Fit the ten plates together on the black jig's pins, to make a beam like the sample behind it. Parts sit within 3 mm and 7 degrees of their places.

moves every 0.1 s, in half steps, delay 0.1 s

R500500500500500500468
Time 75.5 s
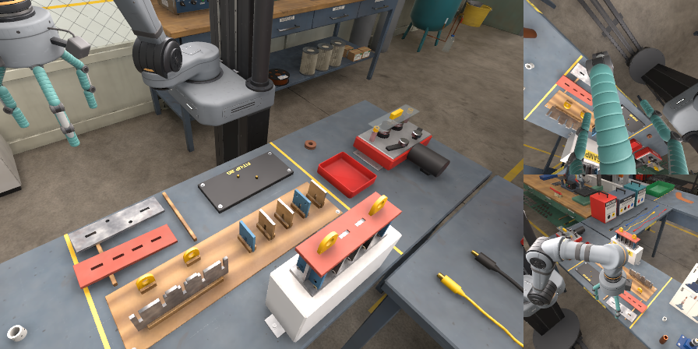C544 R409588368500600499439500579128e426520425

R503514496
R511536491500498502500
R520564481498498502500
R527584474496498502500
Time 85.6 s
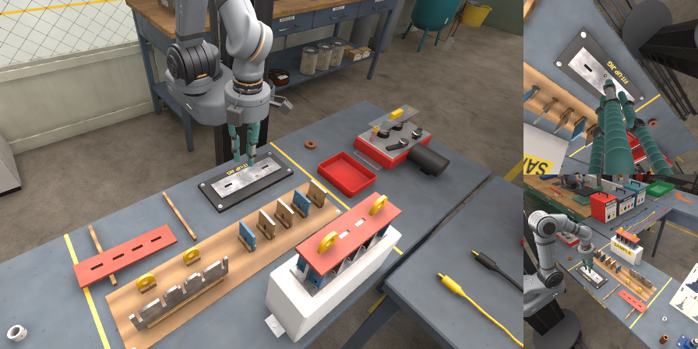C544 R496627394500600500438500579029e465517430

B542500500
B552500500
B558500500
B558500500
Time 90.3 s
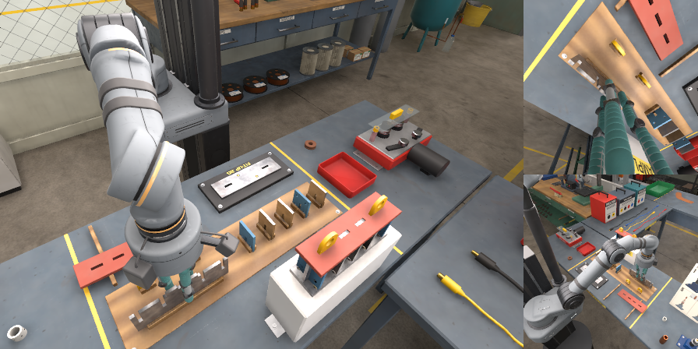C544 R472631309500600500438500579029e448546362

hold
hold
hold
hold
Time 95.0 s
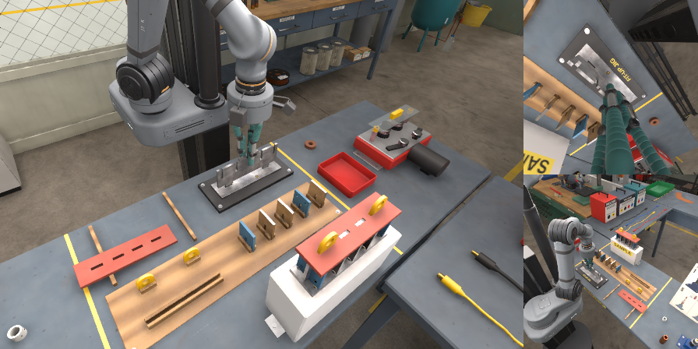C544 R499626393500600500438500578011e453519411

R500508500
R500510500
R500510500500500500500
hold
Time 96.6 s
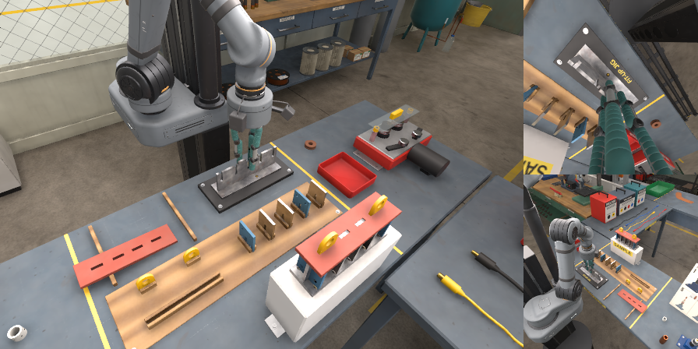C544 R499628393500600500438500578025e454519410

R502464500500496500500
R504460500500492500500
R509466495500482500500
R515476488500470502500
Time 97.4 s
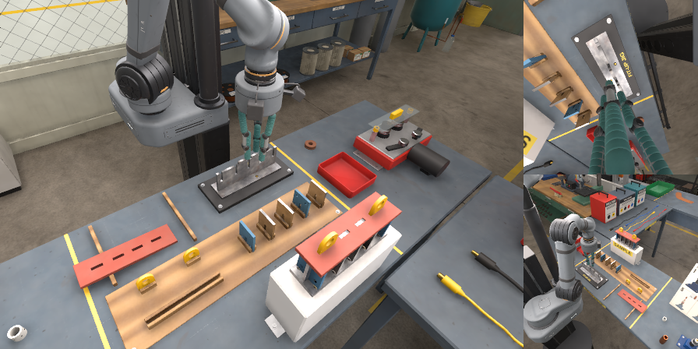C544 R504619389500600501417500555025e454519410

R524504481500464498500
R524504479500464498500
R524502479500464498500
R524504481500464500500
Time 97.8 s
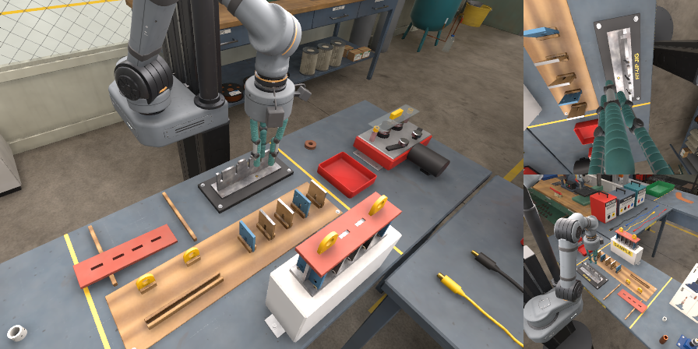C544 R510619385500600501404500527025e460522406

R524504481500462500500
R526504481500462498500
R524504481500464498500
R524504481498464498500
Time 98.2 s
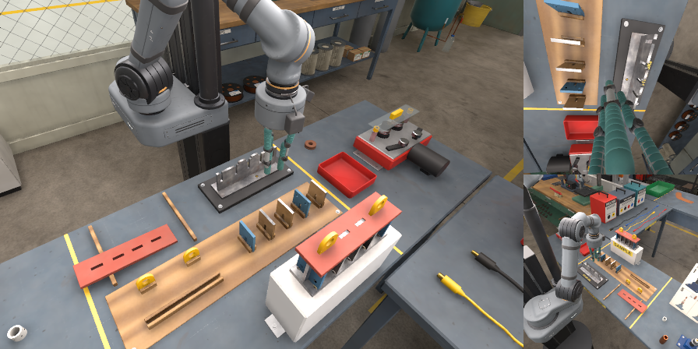C544 R514620381500600501400500502025e464524404

R524504481498464498500
R524504481500464500500
R524504481500464500500
R526504481500464498500
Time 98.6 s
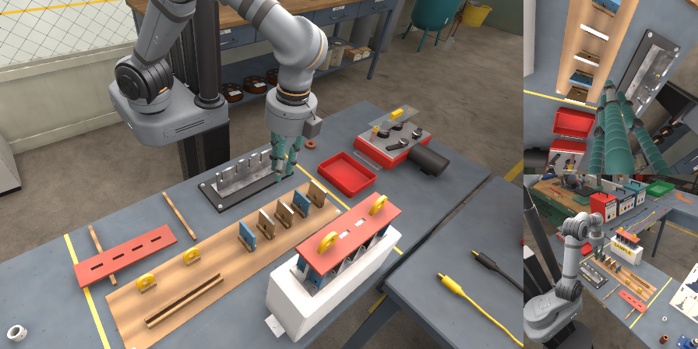C544 R520621376500600500404500471025e470528400

R526504481500462498500
R524504481500464500500
R524504481500464500500
R524504481500462498500
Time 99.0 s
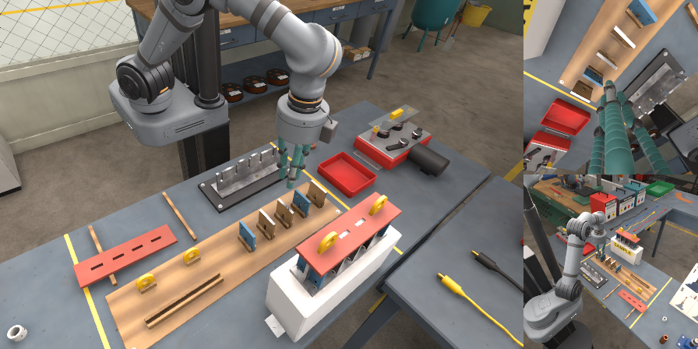C544 R525622372500600500414500449025e474531398

R524504481500464498500
R524504481500464500500
R526504481500464500500
R524506481500464498500
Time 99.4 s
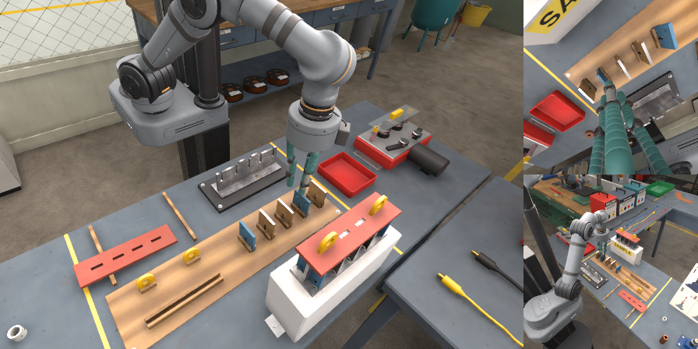C544 R530623368500600501432500426025e479535395

R524506481500464498500
R524506481498464500500
R520508483498468500500
R515508488500474498500
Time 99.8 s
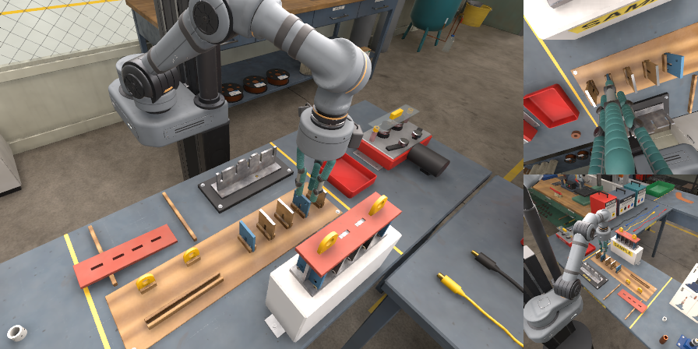C544 R536624364499600500457500410025e485542392

R509504493500484498500
hold
hold
hold
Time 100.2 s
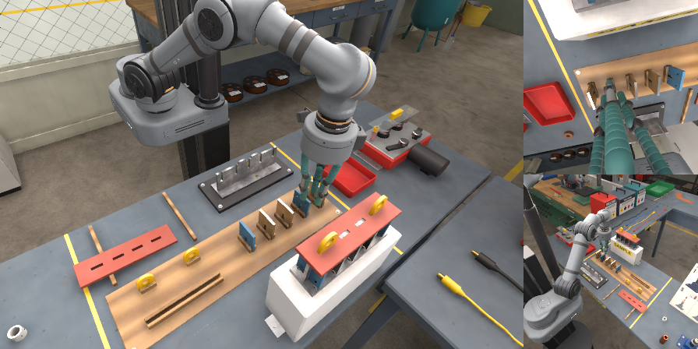C544 R537625363500600500464500407025e486543392

hold
hold
hold
R498512500500502500500
R494524501500504500500
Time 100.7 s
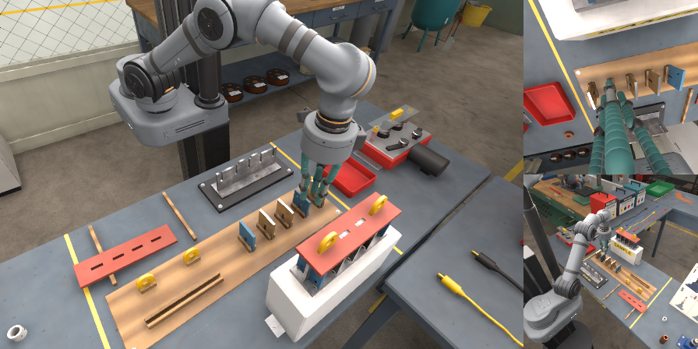C544 R537625363500600500463500407025e486543392

R494530501
R498530498
R500522500
R500514500
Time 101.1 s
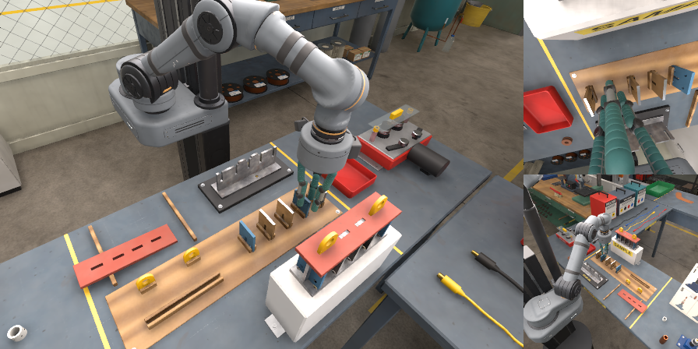C544 R536632363500600500462500408025e486544391

hold
R500502500
hold
R500500500500500500475
hold
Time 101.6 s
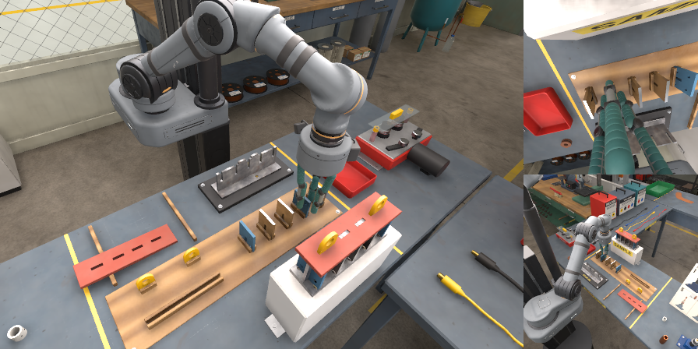C544 R536633363500600500462500408025e486544391

hold
hold
hold
hold
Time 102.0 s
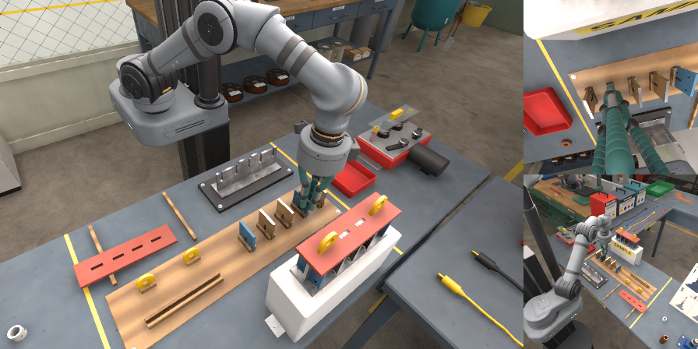C544 R536633363500600500462500408009e486544391

hold
hold
hold
hold
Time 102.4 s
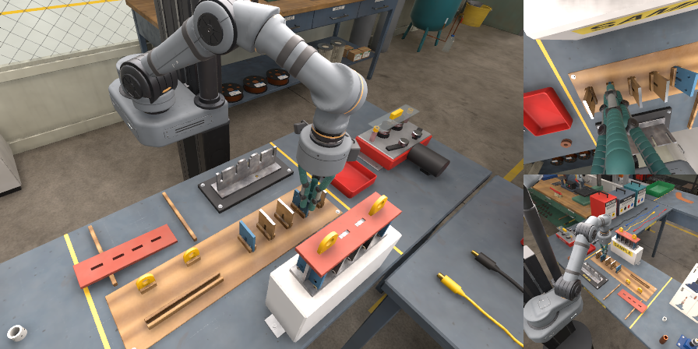C544 R536633363500600500462500408008e486544391

R500484500
R500466502
R497448506
R494440517
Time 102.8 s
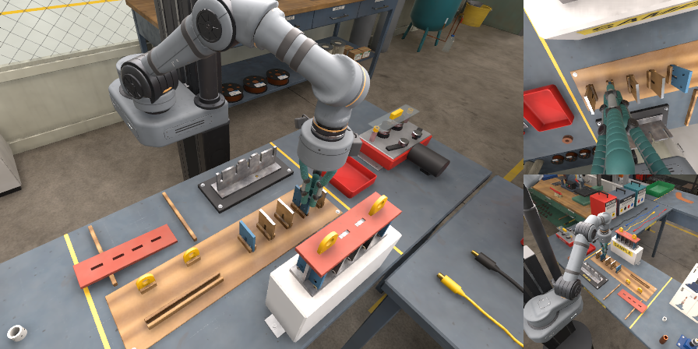C544 R536628363500600500462500407008e485543391

R481446541
R470456568
R462458585
R459460592
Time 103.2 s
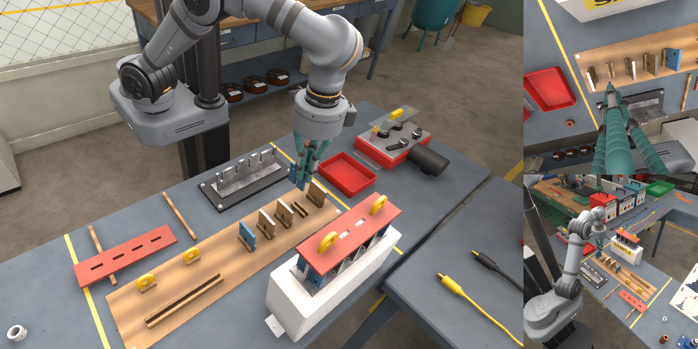C544 R532617374501600499462500408008e479535397

R457464594
R459468592
R464484579502500504500
R472500564
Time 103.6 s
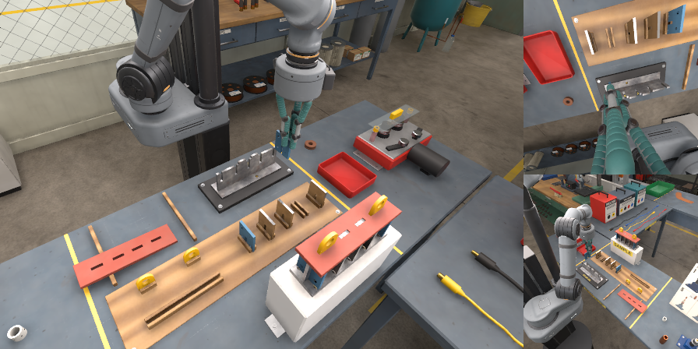C544 R522609396501600499462499407008e465523410

R483512540
R490514519
R497508506
hold
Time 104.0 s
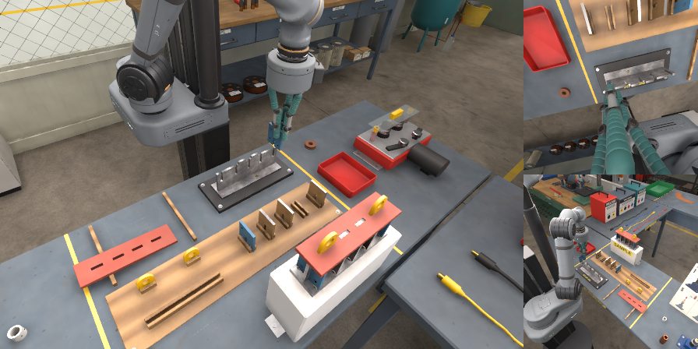C544 R519612401500600500462500407008e463522412

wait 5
R500502500
R498506500
R498510500
R498510500
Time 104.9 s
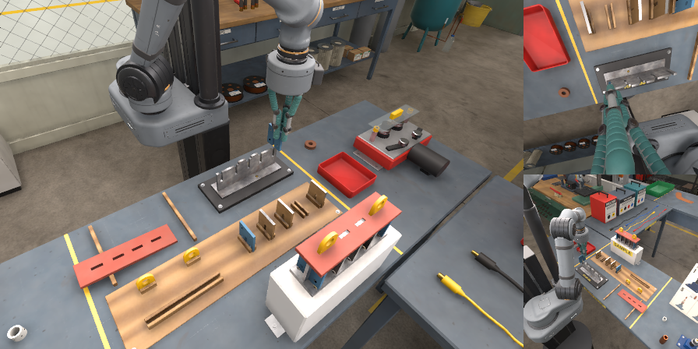C544 R519612401500600500462500407008e463522412

R498510502
R500510502
R500510500
R500510500
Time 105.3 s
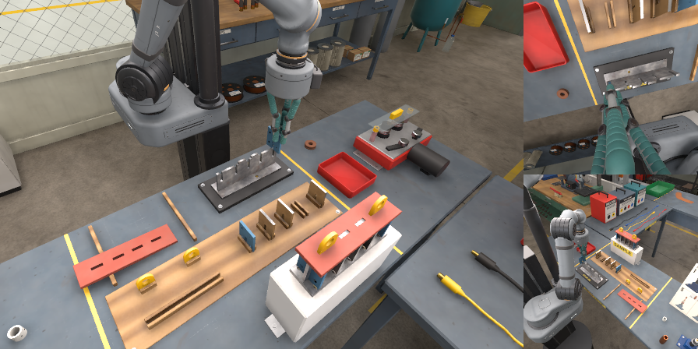C544 R519615402500600500462500407008e464523412

R500512500
R498512500
R498510500
R500510500
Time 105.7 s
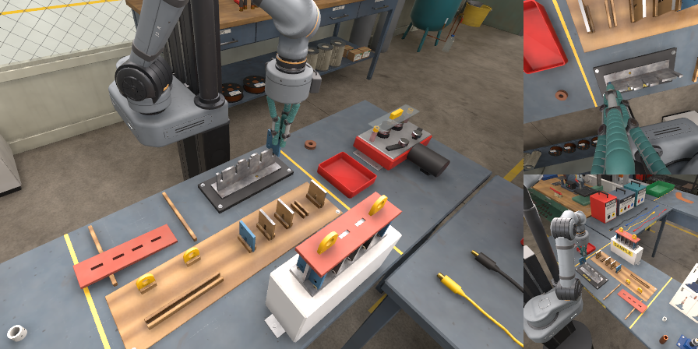C544 R519618402500600500462500407008e465523412

R500510500
R500510500
R500510500
R500510500
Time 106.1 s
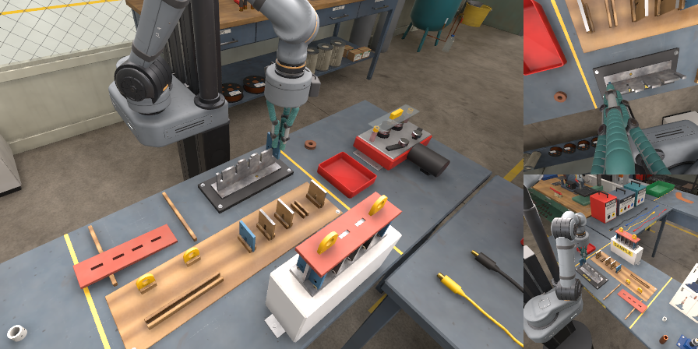C544 R519620402500600500462500407008e465524412

R500510500
R500510500
R500510500
R500510500
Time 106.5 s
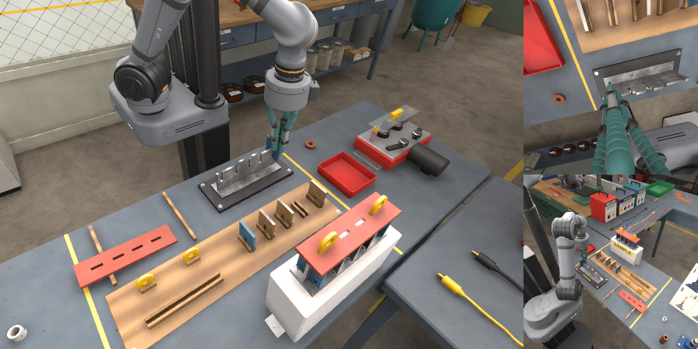C544 R519623402500600500462500407008e466524411

R500510500
R500510500
R500512500
R500512500
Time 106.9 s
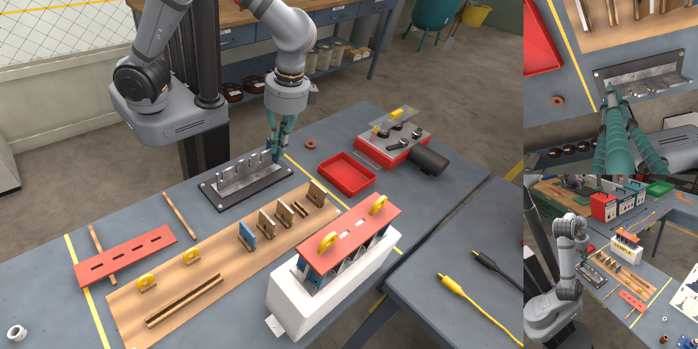C544 R519625401500600500462500407008e467525411

R500510500
R500510500
R500510500
R500510500
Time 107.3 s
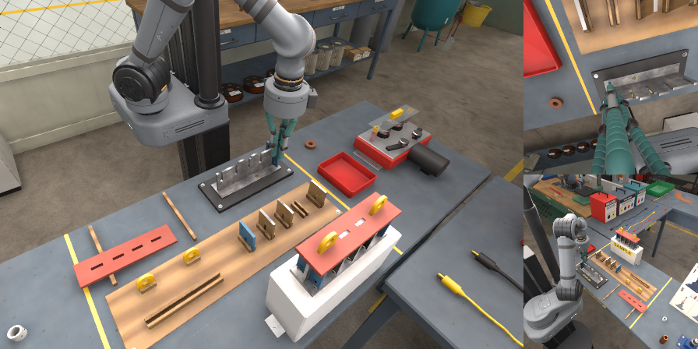C544 R519627402500600500462500407008e468525411

R500510500
R500508500
hold
hold
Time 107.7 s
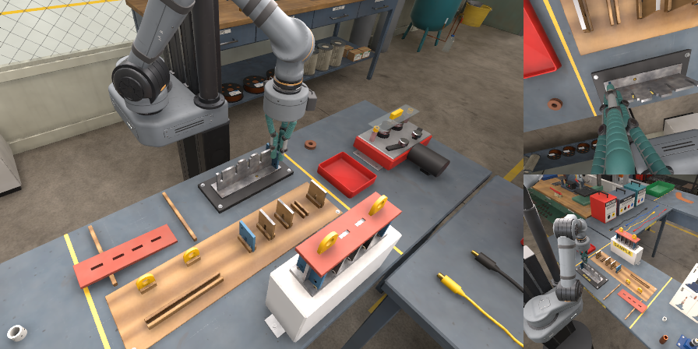C544 R519629402500600500462500407008e468526411

R502500500
hold
hold
hold
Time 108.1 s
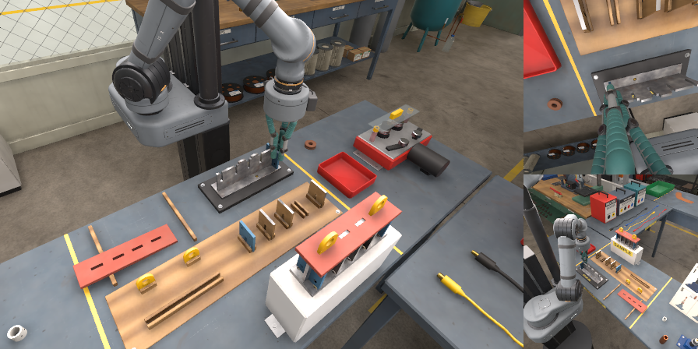C544 R519629401500600500462500407008e469526410

R500500500500500500510
R500500500500500500508
hold
hold
R500496500
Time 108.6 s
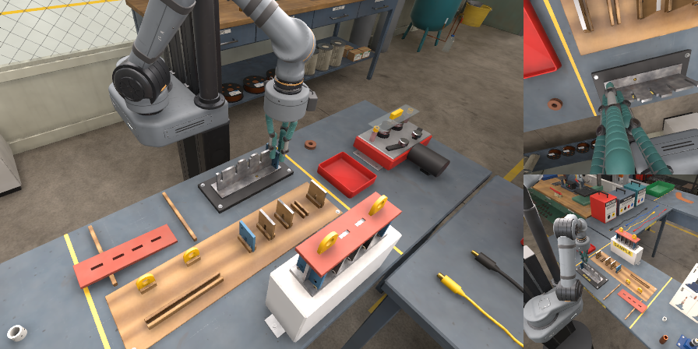C544 R519629401500600500462500407016e469526411

R500484500
R502470498
R505458493
R516458482500500500510
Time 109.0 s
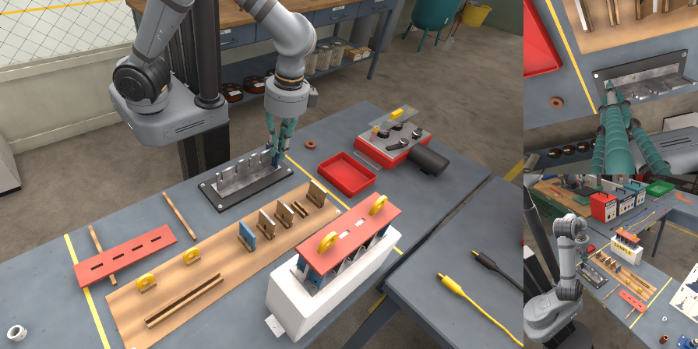C544 R519624401500600500462500407016e467525411

R534478465
R552498447
R564512433
R569514427
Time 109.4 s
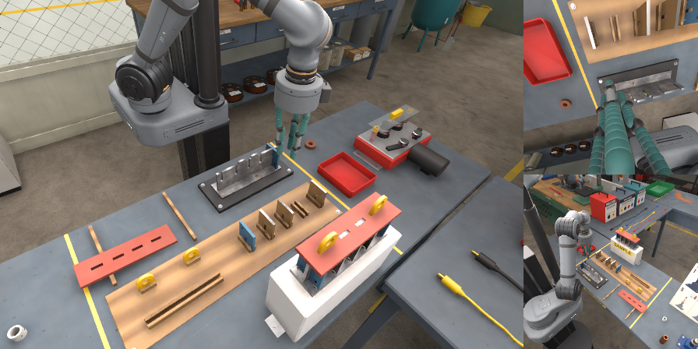C544 R526620394500600500462500407026e472527408

R571514425498498498500
R566514429
R557514440
R543512454
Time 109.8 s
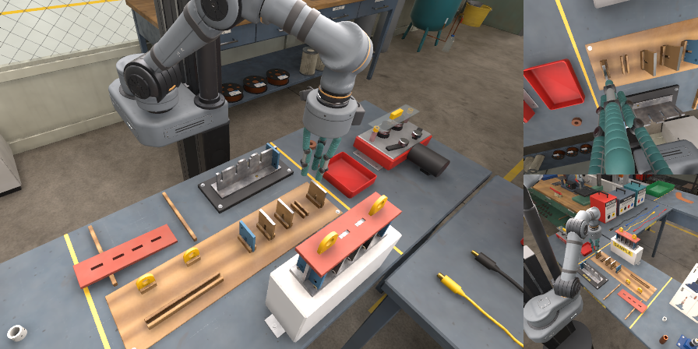C544 R541623378499600501463500407026e487539400

R525510473
R512506486
R505502495500500498500
hold
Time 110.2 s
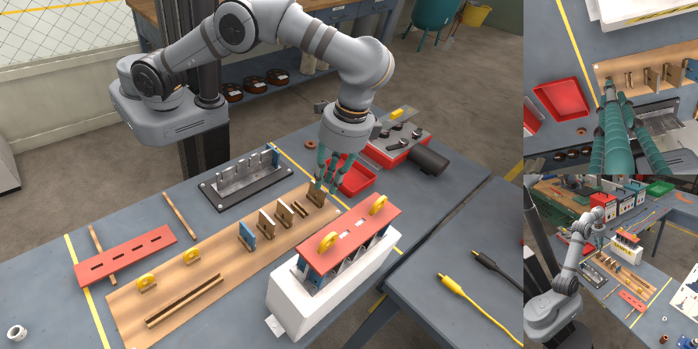C544 R547625372500600500463500407026e494546397

hold
hold
hold
R500512500
R500524500500502500500
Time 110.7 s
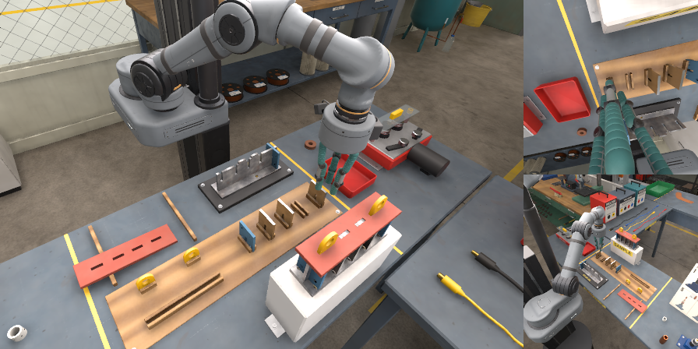C544 R547625372500600500463500407026e494546396

R500530498
R500528498
R500522500
R500514500
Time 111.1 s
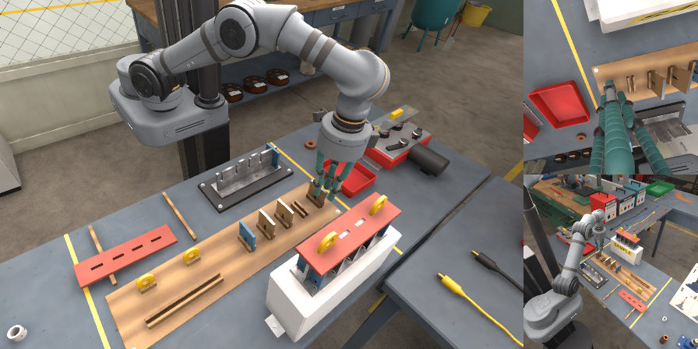C544 R547631371500600500462500407026e494548396

R500506500
hold
hold
R500500500500500500474
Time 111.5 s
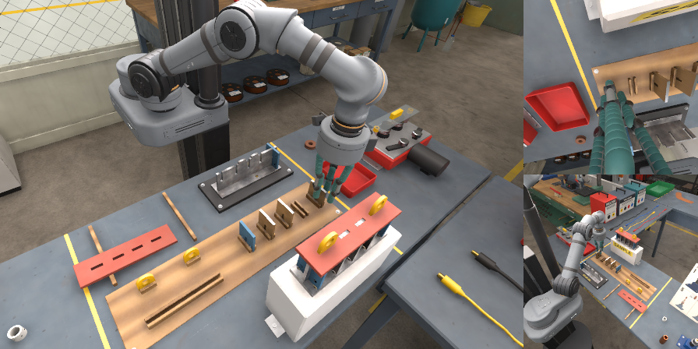C544 R547633371500600500462500407026e494548396

hold
hold
hold
hold
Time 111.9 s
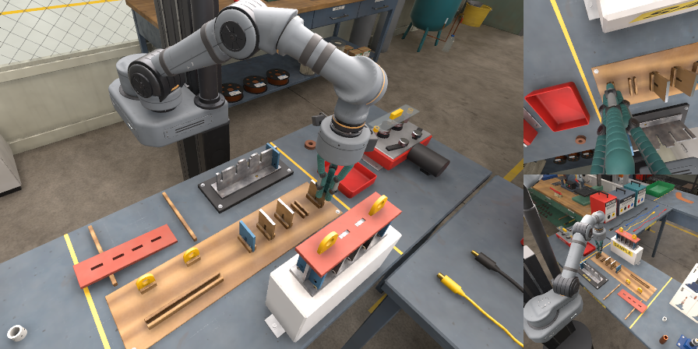C544 R547633371500600500462500407009e494548396

hold
hold
R500500500
hold
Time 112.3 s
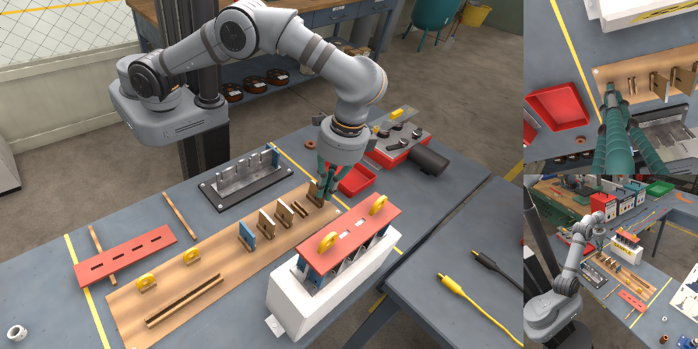C544 R547633371500600500462500407008e494548396

hold
hold
hold
R498500500
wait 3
R500484500
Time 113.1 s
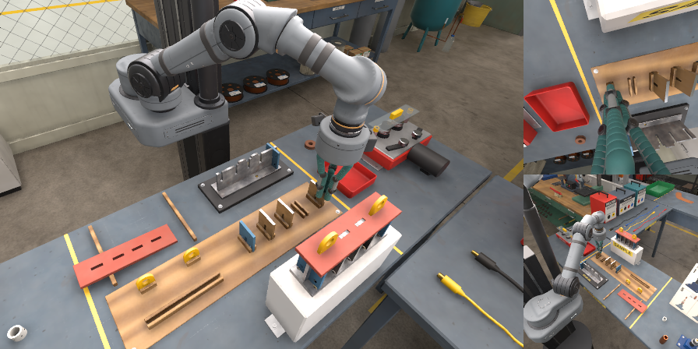C544 R547633371500600500462500407008e494548395

R498464500
R493448505
R483440512
R459444527
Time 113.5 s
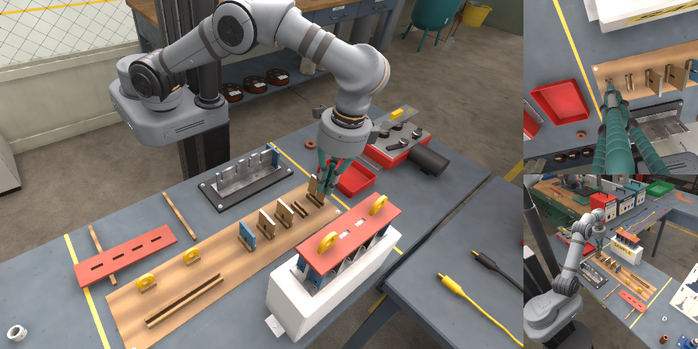C544 R546626372500600500462500407008e493545396

R435456542
R418460551
R412462555
R412464555
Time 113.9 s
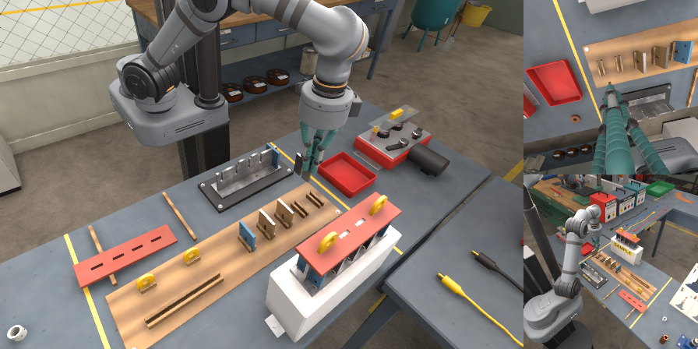C544 R531614381501600499462500407008e474529404

R414468555
R424482550
R437500540
R463512525
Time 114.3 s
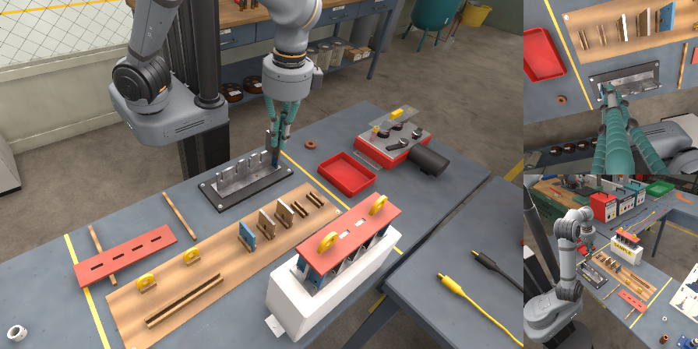C544 R515609391502600499462500407008e460522409

R483514512
hold
R498502500
R500500500
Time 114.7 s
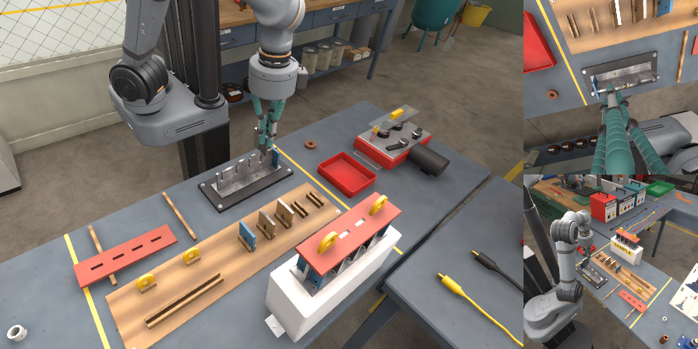C544 R510612395500600500462500407008e455520410

hold
hold
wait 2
R500502500
R500506500
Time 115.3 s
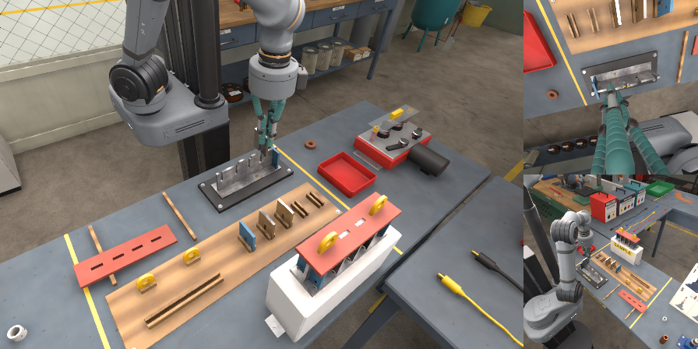C544 R510612395500600500462500407008e455520410

R500510500
R500510500
R500510500
R500510500
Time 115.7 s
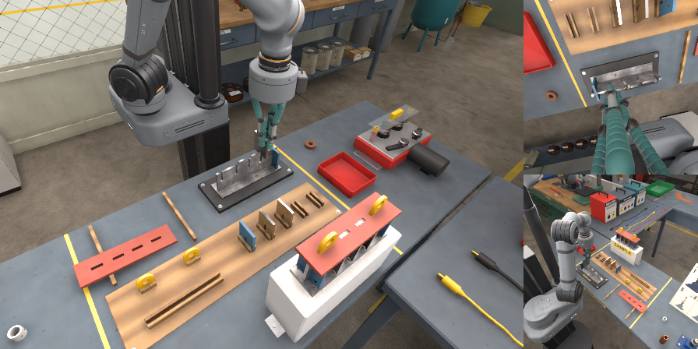C544 R510614395500600500462500407008e456521410

R500510500
R500510500
R500510500
R500510500
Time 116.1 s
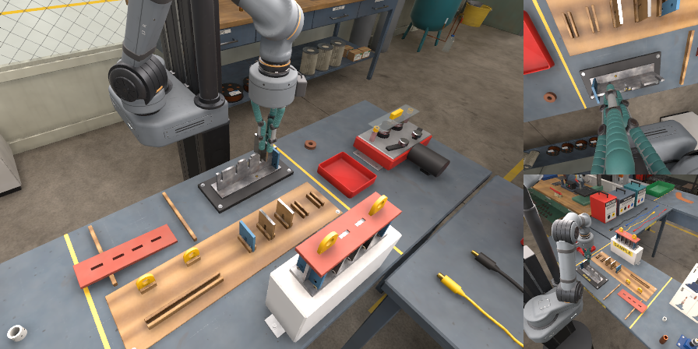C544 R510617395500600500462500407008e457521409

R500510500
R498512500
R498512500
R500510500
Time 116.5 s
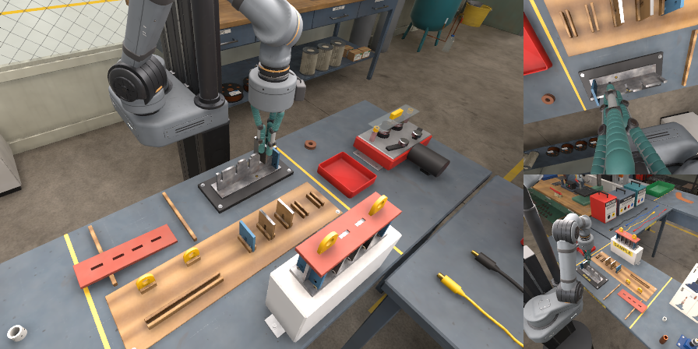C544 R510619395500600500462500407008e458522409

R500510500
R500510500
R500510500
R500510500
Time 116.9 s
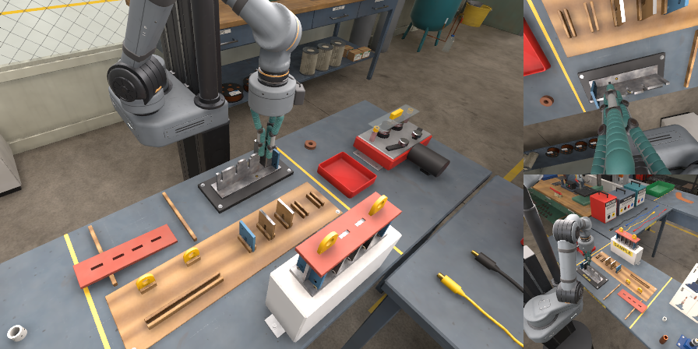C544 R510621395500600500462500407008e458522409

R500510500
R500510500
R500510500
R500510500
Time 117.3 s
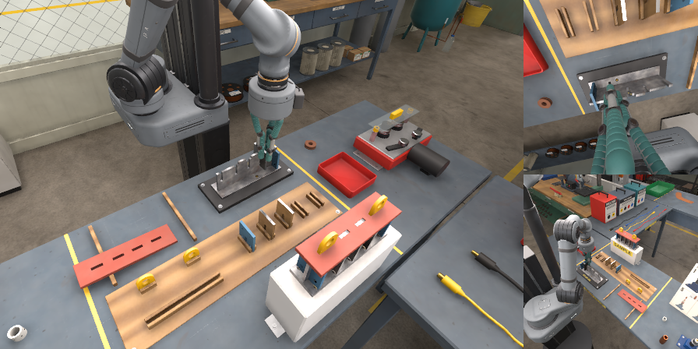C544 R510624395500600500462500407008e459523408

R500510500
R500510500
R500510500
R500510500
